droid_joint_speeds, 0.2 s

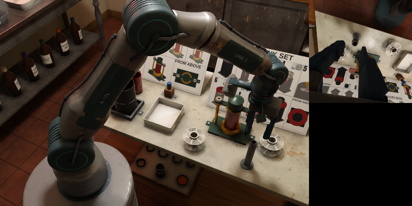R joints 48 31 96 0 53 -49, 409 -419 192, -1 1 -100, -1 100 1, 42. Torso joints 243. Base. Camera -276 -473 945, 61 37 -70, 49 -87 -5

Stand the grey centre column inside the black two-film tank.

[0.03, 0.12, 0.03, 0.00, -0.15, -0.03, 0.53, 0.000, 0.000, 0.000, 0.00]
